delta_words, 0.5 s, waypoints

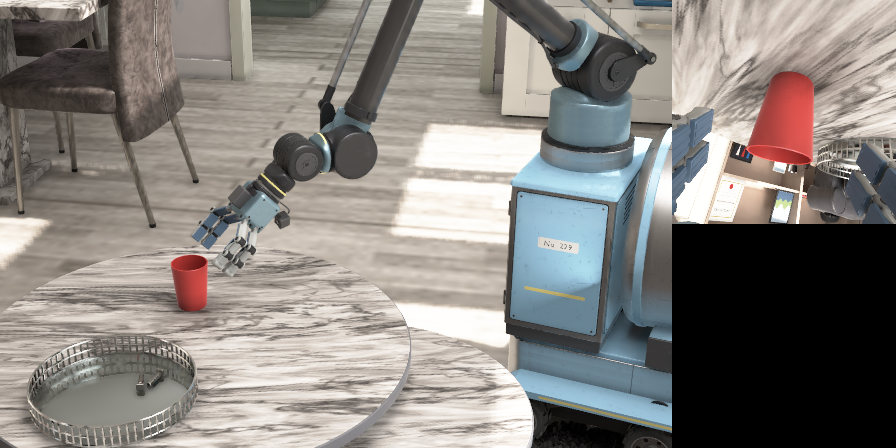R -249 893 1785, -67 67 -30, 41 0 -91, 119. Camera 1459, 0 42 91, 100 1 0

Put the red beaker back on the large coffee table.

R right 42 up 64 away 18
